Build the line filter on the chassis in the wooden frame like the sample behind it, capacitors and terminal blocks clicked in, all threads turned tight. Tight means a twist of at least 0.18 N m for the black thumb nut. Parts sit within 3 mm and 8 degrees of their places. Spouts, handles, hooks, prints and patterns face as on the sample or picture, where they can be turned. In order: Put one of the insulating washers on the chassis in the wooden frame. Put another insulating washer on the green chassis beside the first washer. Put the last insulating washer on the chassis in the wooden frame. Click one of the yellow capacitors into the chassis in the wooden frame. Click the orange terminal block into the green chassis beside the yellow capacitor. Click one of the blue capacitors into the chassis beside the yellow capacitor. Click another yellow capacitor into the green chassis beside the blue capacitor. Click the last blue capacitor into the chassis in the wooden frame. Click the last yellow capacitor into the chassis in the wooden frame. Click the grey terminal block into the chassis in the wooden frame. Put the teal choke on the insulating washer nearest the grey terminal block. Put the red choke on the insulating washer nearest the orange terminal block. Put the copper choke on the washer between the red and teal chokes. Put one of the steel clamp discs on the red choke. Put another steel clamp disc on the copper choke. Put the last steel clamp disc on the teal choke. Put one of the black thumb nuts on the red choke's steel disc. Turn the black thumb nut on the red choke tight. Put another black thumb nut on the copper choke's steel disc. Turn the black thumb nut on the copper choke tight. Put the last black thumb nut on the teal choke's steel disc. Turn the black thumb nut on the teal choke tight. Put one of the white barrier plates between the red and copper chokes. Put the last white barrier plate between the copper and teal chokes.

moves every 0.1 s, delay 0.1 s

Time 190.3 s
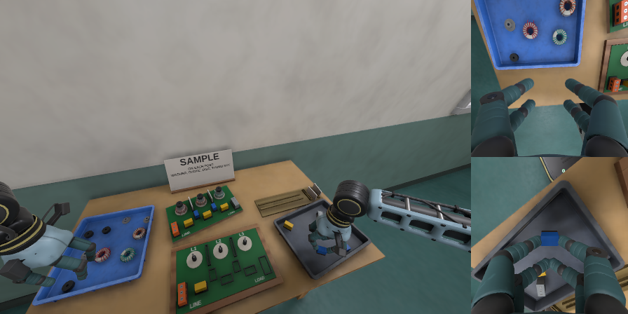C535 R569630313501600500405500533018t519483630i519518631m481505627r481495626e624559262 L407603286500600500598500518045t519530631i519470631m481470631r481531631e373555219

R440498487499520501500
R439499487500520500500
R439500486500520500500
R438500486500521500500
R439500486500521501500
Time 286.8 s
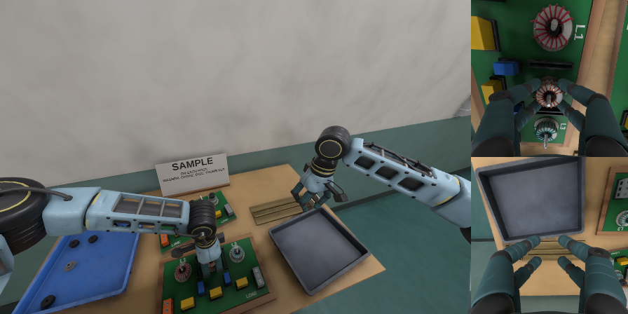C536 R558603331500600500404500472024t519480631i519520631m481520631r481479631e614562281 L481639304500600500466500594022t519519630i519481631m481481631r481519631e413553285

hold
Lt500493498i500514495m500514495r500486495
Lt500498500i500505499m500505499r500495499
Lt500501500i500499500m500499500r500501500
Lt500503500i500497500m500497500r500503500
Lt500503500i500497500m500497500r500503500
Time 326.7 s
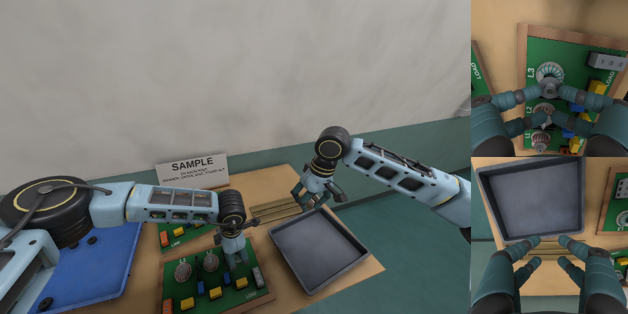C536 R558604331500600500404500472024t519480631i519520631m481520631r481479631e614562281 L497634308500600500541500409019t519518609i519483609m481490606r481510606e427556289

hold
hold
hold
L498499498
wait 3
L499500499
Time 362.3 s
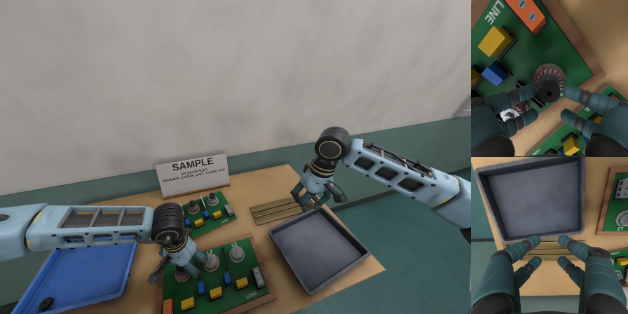C536 R558604331500600500404500472024t519480631i519520631m481520631r481479631e615562281 L461638302500600500405500533031t519523609i519476609m481477609r481523609e396555274

L496499499500476500500t500495500i500505500m500505500
L498499499500492500500t500495500i500500499m500505500r500495500
Lt500501500i500500499m500505500
L500500499t500499499i500502499m500501499r500500501
Lt500497498i500506497m500502498r500498498
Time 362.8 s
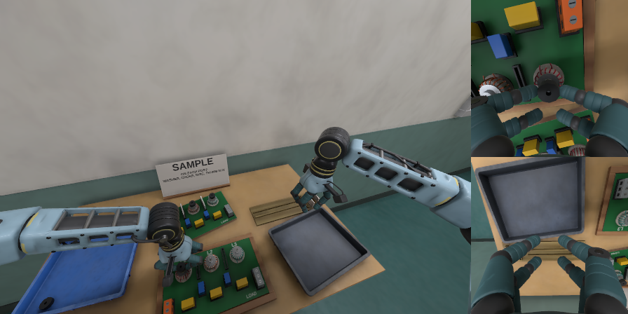C536 R558604331500600500404500472024t519480631i519520631m481520631r481479631e615563281 L459639302500600500400500490023t519518610i519479609m481484609r481516609e395556272

Lt500494497i500510495m500505496r500495496
Lt500493496i500510494m500507495r500493495
hold
L500499499500504500500t500493496i500510495m500504498r500496498
L504499499500525500500r500498500
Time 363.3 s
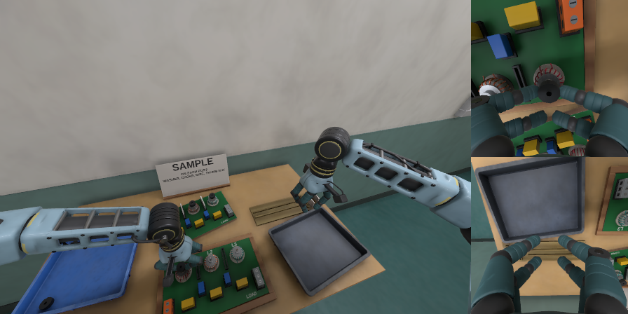C536 R558604331500600500404500472024t519480631i519520631m481520631r481479631e615563281 L460639302500600500400500490020t519517609i519481609m481490604r481511605e395556272

L508499498500549500500m500501501
L510499496500565500500e508495507
L510499494500571500500e507496506
L509499491500573500500e506494505
L507500489500573500500e503494503
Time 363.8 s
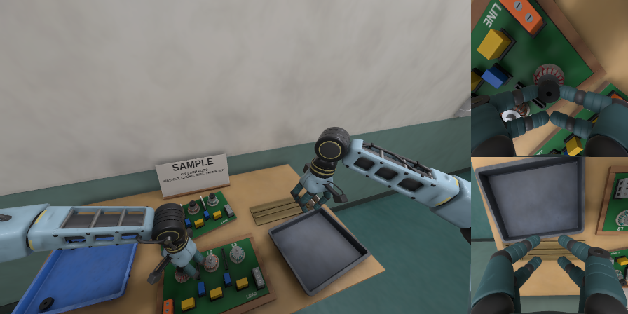C536 R558604331500600500404500472024t519480631i519520631m481520631r481479631e615563281 L463639301500600500417500556020t519517609i519481609m481492605r481509605e397555274

L504500488500573500500e503494502
L502500487500573500500e500495500
L499499487500573500500e500495499
L496499487500573500500e497495497
L494500488500573500500e496495496
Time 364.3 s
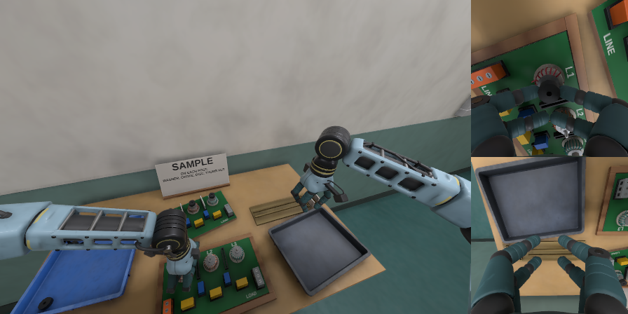C536 R558604331500600500404500472024t519480631i519520631m481520631r481479631e614562281 L465638297500600500515500599020t519517609i519481609m481492605r481509605e398552275

L491500490500573500500e493493494
L489500492500573500500e495494494
L488500494500572500500e493494493
L487500497500572500500e493494493
L487500499500573500500e493494493
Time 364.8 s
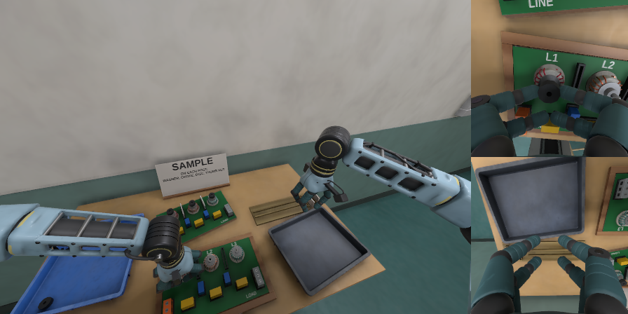C536 R558603331500600500404500472024t519480631i519520631m481520631r481479631e614562281 L461638293500600500596500529020t519517609i519481609m481492605r481509605e396549273

L487500502500573500500e495494494
L488500505500573500500e496495495
L490500507500573500500e496495496
L492500509500573500500e498496498
L494500510500573500500e502496501
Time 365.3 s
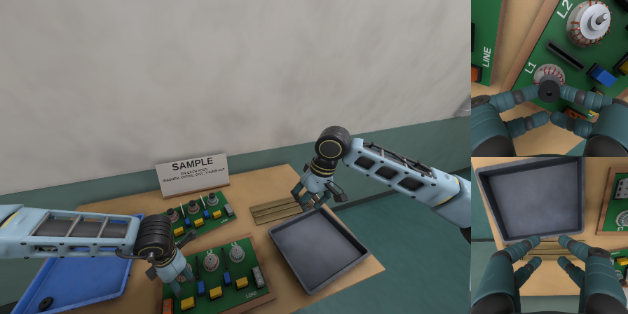C536 R558604331500600500404500472024t519480631i519520631m481520631r481479631e614562281 L457638294500600500568500427020t519517609i519481609m481492605r481509605e394547271

L496500511500573500500
L499500511500573500500
L502500511500573500500
L505500510500573500500
L506500508500569500500t500495497i500507496e510497508
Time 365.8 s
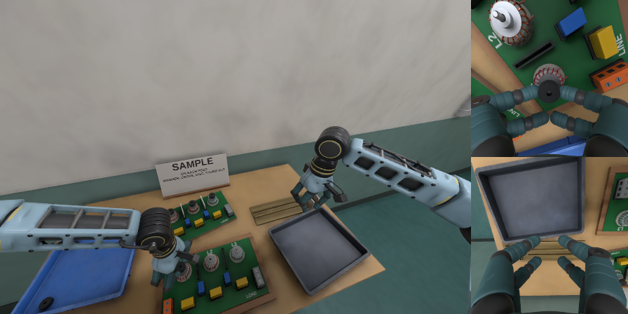C536 R558604331500600500404500472024t519480631i519520631m481520631r481479631e614563281 L456639299500600500464500407020t519517609i519481609m481492605r481509605e395546271

L505500505500548500500t500498499i500503499e507498506
Lt500501500i500499500m500499500r500501500e504498503
Lt500503500i500497500m500497500r500503500
Lt500505500i500495500m500494501r500506501
L499500499500501500500t500506500i500494500m500488502r500511502
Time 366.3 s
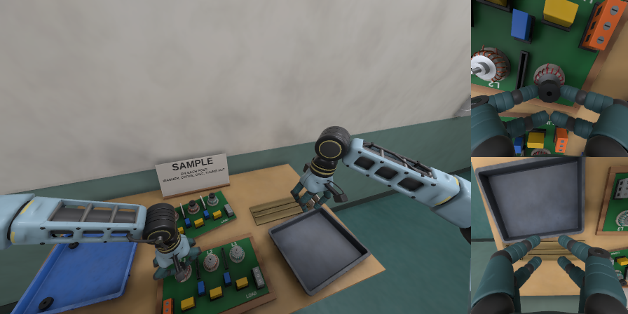C536 R558604331500600500404500472024t519480631i519520631m481520631r481479631e614562281 L457638301500600500415500447023t519519609i519480609m481491605r481510605e397545273

Lt500504500i500497500m500489503r500511503
L500499499500500500500t500501500i500500499m500491503r500508503
Lt500499500i500502500
Lr500503502
Li500501500
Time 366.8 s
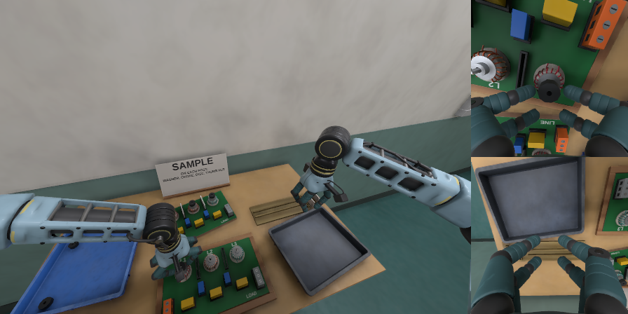C536 R558603331500600500404500472024t519480631i519520631m481520631r481479631e615562281 L458638301500600500415500448032t519524609i519476609m481479608r481521608e397545273

hold
Lm500499500
hold
L499500498500496500500
L496500496500476500500
L494500493500453500500
L494499491501437500500
L495499489501431500500e493501494
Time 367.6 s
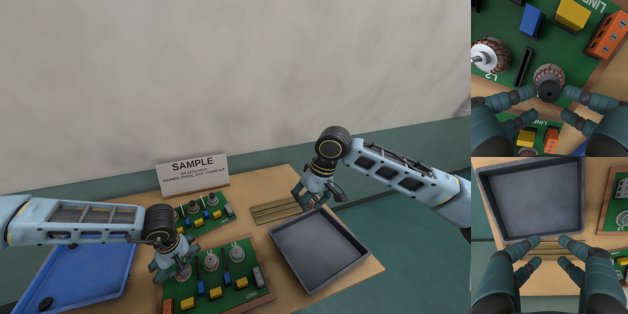C536 R558604331500600500404500472024t519480631i519520631m481520631r481479631e615562281 L457638300500600500431500428030t519523609i519477609m481477609r481523609e396545272

L497500488500429500500e494500495
L499500488500429500500e496501497
L501500489500429500500e497503498
L504499489500429500500e499503500
L506500490500429500500e501504502
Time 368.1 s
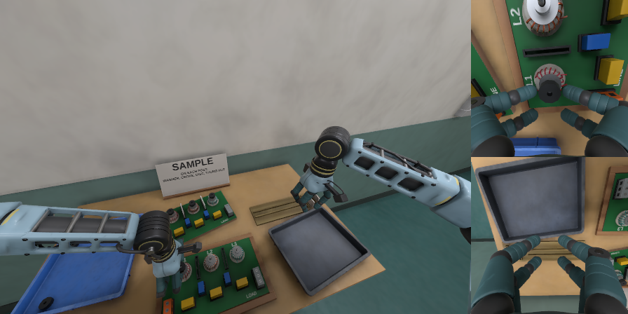C536 R558604331500600500404500472024t519480631i519520631m481520631r481479631e615562281 L456639296500600500530500405030t519523609i519477609m481477609r481523609e394546270

L508500491500429500500e502505503
L510500493500429499500e503505504
L510499495500429499500
L510499498500429500500
L510500501500429500500
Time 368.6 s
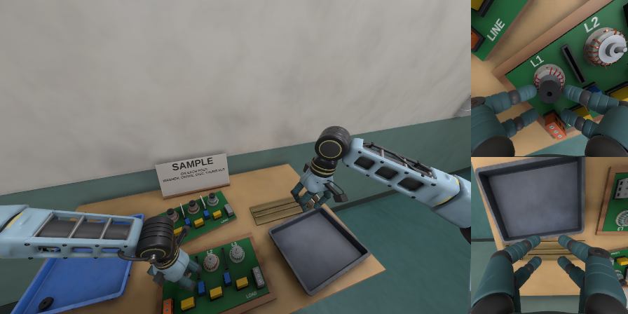C536 R558604331500600500404500472024t519480631i519520631m481520631r481479631e615562281 L459638293500600500598500482030t519523609i519477609m481477609r481523609e395548272

L510500504500428500500e507507507
L510500505500429500500e507506507
L508500507500429500500e506505506
L506500508500429500500e505505505
L503500509500429500500
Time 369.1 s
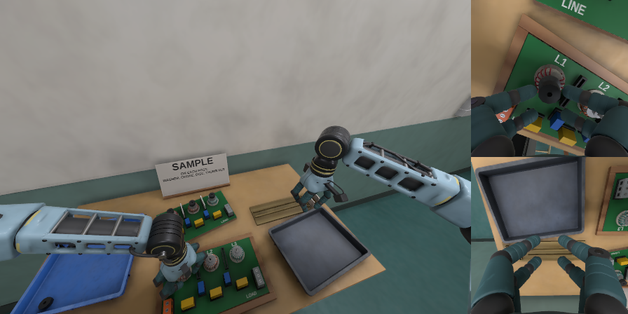C536 R558603331500600500404500472024t519480631i519520631m481520631r481479631e614562281 L464638295500600500561500579030t519523609i519477609m481477609r481523609e397551274

L501499510500429500500
L498499510501429500500
L496499510501429500500
L494500508500429500500e497504498
L492500507500429500500e496503497
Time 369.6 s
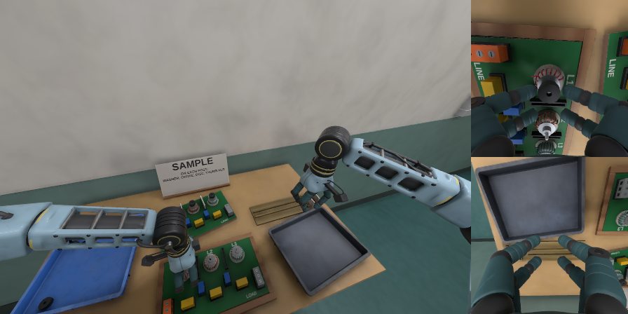C536 R558604331500600500404500472024t519480631i519520631m481520631r481479631e615562281 L464638299500600500458500591030t519523609i519477609m481477609r481523609e398554275

L490500505500429500500e495501496
L490500503500433500500t500495500i500505500m500505500r500495500
L492500501500453500500
L496500500500476500500t500495500i500505500r500495500
Lt500495500i500500499m500505500r500495500
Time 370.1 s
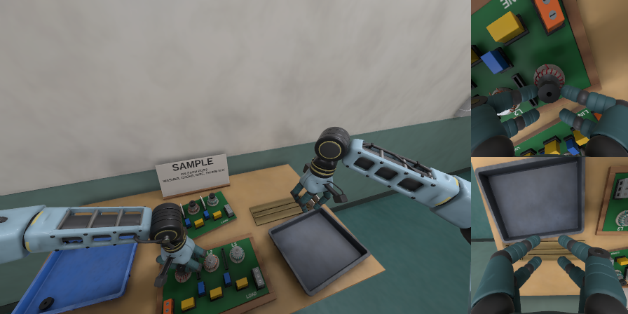C536 R558604331500600500404500472024t519480631i519520631m481520631r481479631e615563281 L461639302500600500401500513024t519520609i519480609m481480609r481520609e396556273

Lt500501500i500499500r500495500
Lt500499499i500501499m500501500r500500499
Lt500494495i500511494m500507495r500492494
Lt500487491i500520486m500515488r500485487
Lt500484487i500523480m500519482r500481482
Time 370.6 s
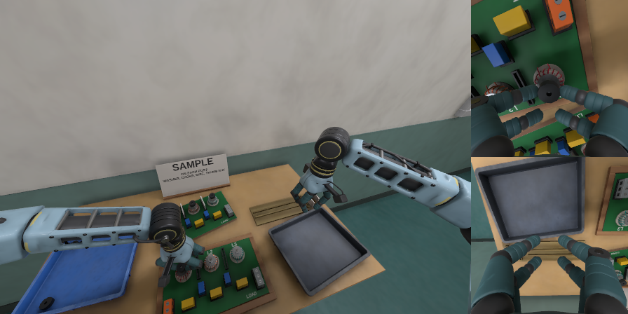C536 R558604331500600500404500472024t519480631i519520631m481520631r481479631e615563281 L460639302500600500400500506021t519518609i519481609m481485608r481515608e395556273

Lt500485488i500522481m500513488r500487489
L500499499500504500500t500484489i500523481m500509495r500491496
L503499498500522500500
L506499497500543500500
L508499495500558500500
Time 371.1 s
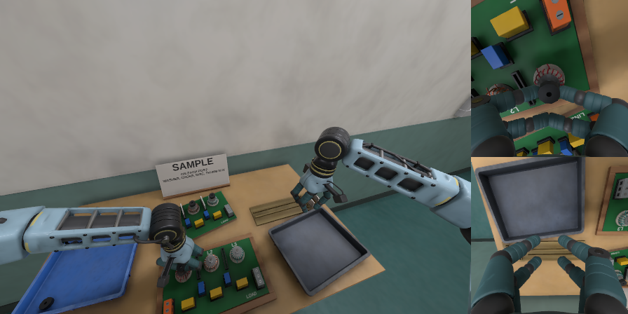C536 R558604331500600500404500472024t519480631i519520631m481520631r481479631e615563281 L461639302500600500401500514018t519516608i519482608m481494602r481505602e396556273

L509499494500563500500m500510492r500491493e507494506
L507499492500564500500
L506499490500565500500
L504499489500565500500
L502499488500565500500
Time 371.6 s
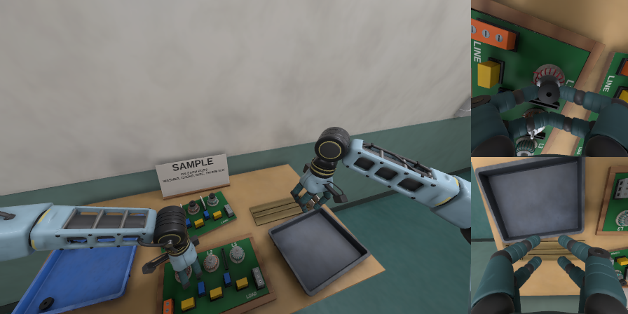C536 R558604331500600500404500472024t519480631i519520631m481520631r481479631e615563281 L464639300500600500452500588018t519516608i519482609m481494603r481504603e398554275

L500499488501565500500e499493499
L497499488501565500500e499492498
L495499489500565500500e497491497
L493499490500564500500
L492499491500564500500
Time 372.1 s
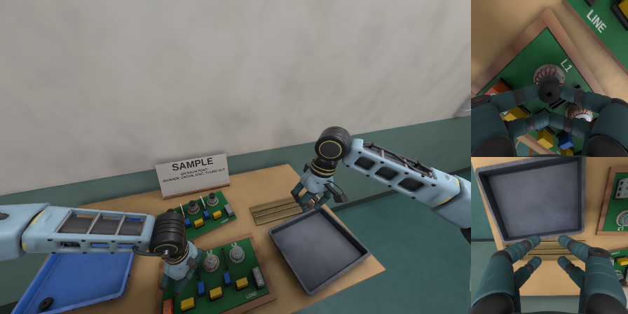C536 R558604331500600500404500472024t519480631i519520631m481520631r481479631e615562281 L464639295500600500549500587018t519516608i519483609m481494603r481504603e398551275

L491500493500561500500
L493500495500543500500
hold
L498499498
L499499498500501500500
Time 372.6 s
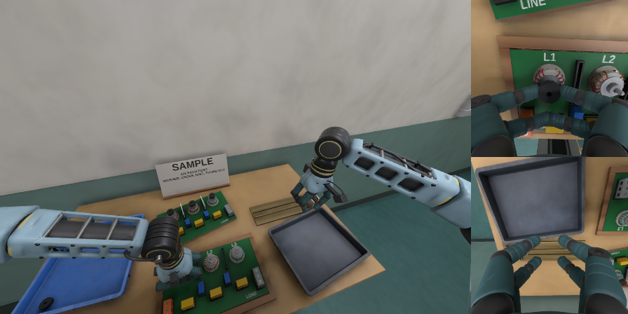C536 R558604331500600500404500472024t519480631i519520631m481520631r481479631e615563281 L462639293500600500596500529018t519516608i519483609m481494603r481504603e396550273

hold
hold
L495499498501523500500
L491500498501546500500e497493496
L489500500501563500500
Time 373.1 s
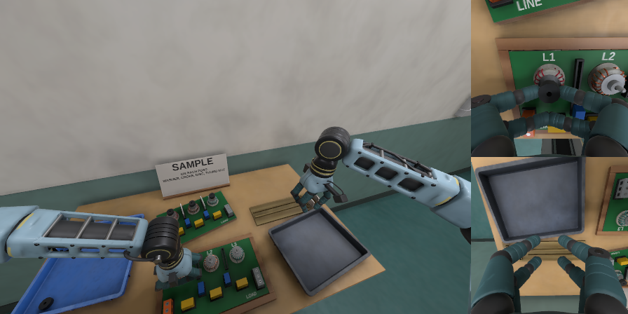C536 R558604331500600500404500472024t519480631i519520631m481520631r481479631e615562281 L461639293500600500598500522018t519516608i519483609m481494603r481504603e395550272

L488499502500567500500
L489499504500568500500
L490500505500565500500
L493500504500546500500
hold
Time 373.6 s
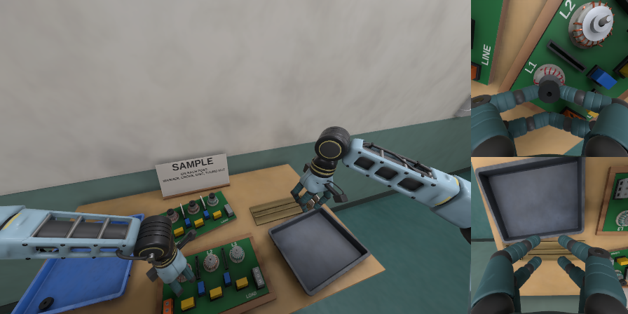C536 R558604331500600500404500472024t519480631i519520631m481520631r481479631e614563281 L457639294500600500572500430018t519516608i519483609m481494603r481504603e394548271

hold
hold
hold
L497499503500522500500e502496501
L496499506500544500500
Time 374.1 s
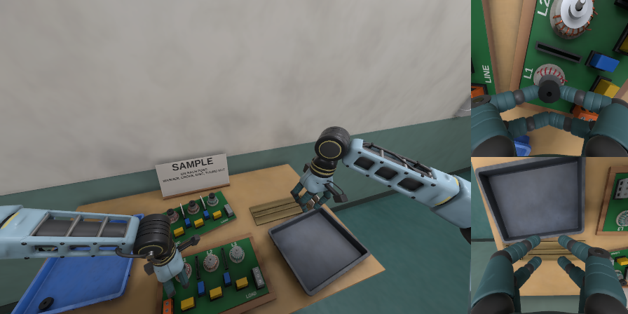C536 R558604331500600500404500472024t519480631i519520631m481520631r481479631e614563281 L456639295500600500556500417018t519516608i519483609m481494603r481504603e393547270

L496500509500559499500
L498500510500563499500
L500500510500565500500e504497504
L502500509500561500500e507496506
L502499506500543500500
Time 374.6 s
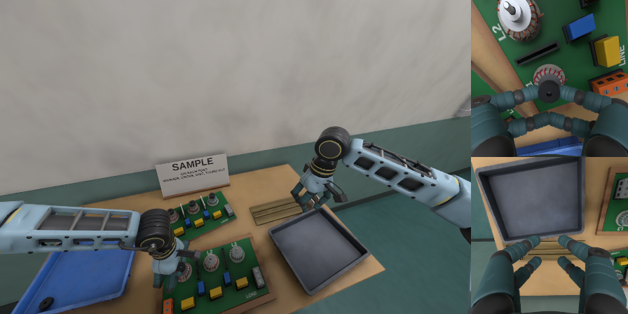C536 R558604331500600500404500472024t519480631i519520631m481520631r481479631e615563281 L455639298500600500478500402018t519516608i519483609m481494603r481504603e395546271

hold
hold
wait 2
Lt500488492i500519486m500507494r500493494
Lt500496498i500507496m500503498r500498498
Lt500501500i500499500m500499500r500501500
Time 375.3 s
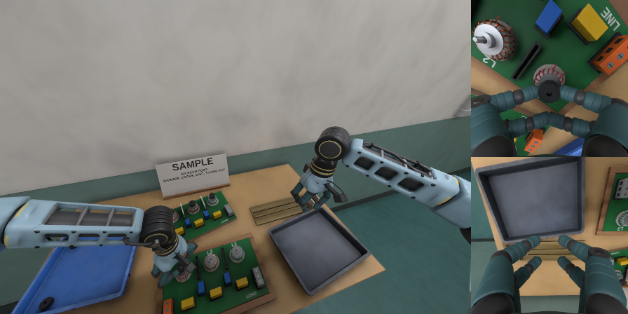C536 R558604331500600500404500472024t519480631i519520631m481520631r481479631e615563281 L456639300500600500444500417019t519517609i519482609m481494603r481505603e396545272

Lt500503500i500497500m500497500r500503500
Lt500505499i500495499m500495500r500504500
Lt500507500i500493500m500488503r500513503
Li500495500m500487504r500514504
Lt500501500i500499500m500489504r500512504
Lr500507503
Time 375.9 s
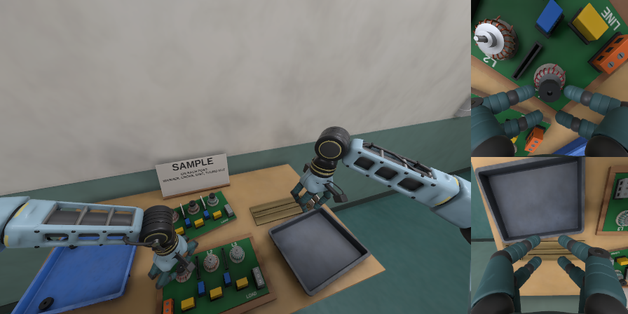C536 R558604331500600500404500472024t519480631i519520631m481520631r481479631e615562281 L456639300500600500444500417033t519525609i519475609m481482607r481518606e396545272

Li500502500
Lt500499500m500498501
Li500501500r500501501
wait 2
L498500496501477500500
L497500492501453500500
L497500489500436500500
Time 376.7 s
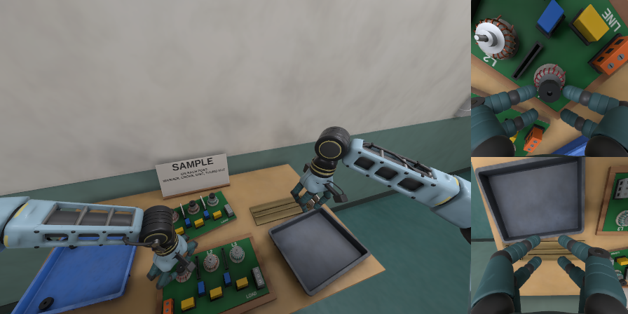C536 R558604331500600500404500472024t519480631i519520631m481520631r481479631e615563281 L456639300500600500449500414030t519523609i519477609m481477609r481523609e396545272

L499499488500432500500e495501496
L501499488500431500500e498501498
L503500488500430500500e498502499
L506500490500430500500e500504501
L507500491500430500500e502504503
